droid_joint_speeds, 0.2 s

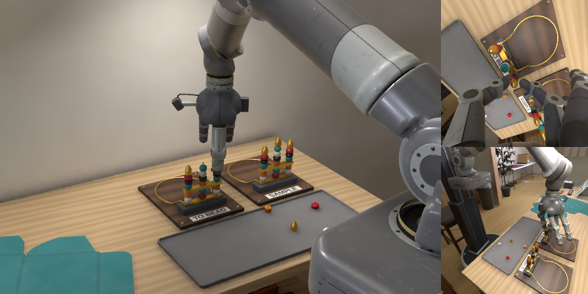R joints -5 60 -32 74 17 65 -13, 712 -161 123, 0 0 -100, 78 -62 0, 20, tips 0 -22 176, 30 112 167, 0 20 178, -30 114 165. Torso joints 844. Camera -307 724 782, 68 -60 -42, -65 -76 3

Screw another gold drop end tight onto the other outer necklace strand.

[0.22, -0.10, 0.39, -0.02, -0.37, -0.10, -1.51, 0.87, 0.000, 0.000, 0.000, 0.000, 0.028, -0.022, 0.000, 0.000, 0.000, 0.000, 0.015, -0.013, -0.001]
